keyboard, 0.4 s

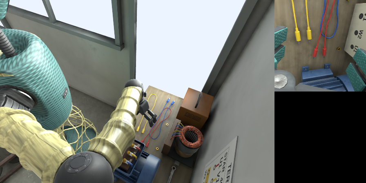R 55 798 473, 26 96 -14, 74 -29 -61, 112. Camera 1709, 1 76 64, 100 -2 0

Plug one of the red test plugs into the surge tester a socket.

> a22 f31 s38 k1 q1 j2
